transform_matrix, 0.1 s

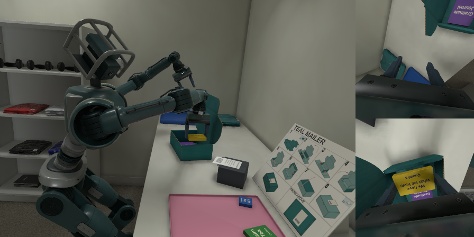R 508 17 118, -1 -1 -100, -100 0 1, 92. L 545 351 318, 50 2 -87, -87 -3 -50, 64. Base. Camera 128 -1064 502, 24 94 -25, 97 -23 7
right matrix: -0.004 -1.000 -0.014 0.508 -1.000 0.004 -0.009 0.017 0.009 0.014 -1.000 0.118; gripper: 0.092
left matrix: 0.036 -0.866 0.499 0.545 -0.999 -0.031 0.018 0.351 0.000 -0.500 -0.866 0.318; gripper: 0.064
base: 0.000 0.000 0.000

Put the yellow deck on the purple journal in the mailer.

right matrix: 0.019 -1.000 -0.010 0.512 -1.000 -0.019 -0.007 0.064 0.007 0.010 -1.000 0.109; gripper: 0.087
left matrix: 0.035 -0.865 0.500 0.545 -0.999 -0.031 0.017 0.351 0.000 -0.500 -0.866 0.318
